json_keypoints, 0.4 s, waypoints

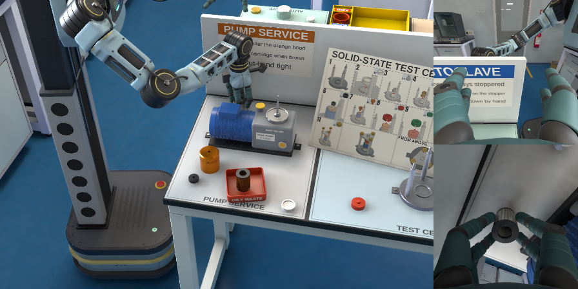R 481 -95 848, 0 0 -100, 33 -94 0, 29, tips 19 -23 131, 19 22 131, -19 22 131, -19 -22 131. L 440 111 1093, -22 -97 -11, -98 22 -1, 112, tips 19 66 131, 19 -66 131, -19 -66 131, -19 66 131. Base. Camera 503 -1634 2050, -5 74 -67, 100 3 -5
{"right": {"points": [481.0, -95.2, 968.3, 472.9, -71.9, 848.3, 489.0, -117.9, 848.2], "thumb": [18.7, -22.6, 131.1], "index": [18.6, 22.4, 131.0], "middle": [-18.6, 22.5, 131.1], "ring": [-18.6, -22.2, 130.9]}, "left": {"points": [466.5, 227.1, 1106.2, 376.2, 125.1, 1093.1, 504.7, 96.2, 1093.9], "thumb": [18.6, 66.1, 131.0], "index": [18.6, -66.1, 131.0], "middle": [-18.6, -66.1, 131.0], "ring": [-18.6, 66.1, 131.0]}, "base": [0.0, 0.0, 0.000]}

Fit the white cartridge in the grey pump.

{"right": {"points": [481.0, -95.2, 968.4, 475.3, -78.6, 848.5, 486.6, -111.2, 848.4], "thumb": [18.7, -16.2, 131.1], "index": [18.6, 16.2, 131.0], "middle": [-18.6, 16.3, 131.1], "ring": [-18.6, -17.2, 130.9]}, "left": {"points": [466.6, 227.0, 1106.3, 376.2, 125.0, 1093.0, 504.7, 96.2, 1093.9]}, "base": [-0.1, 0.0, 0.000]}
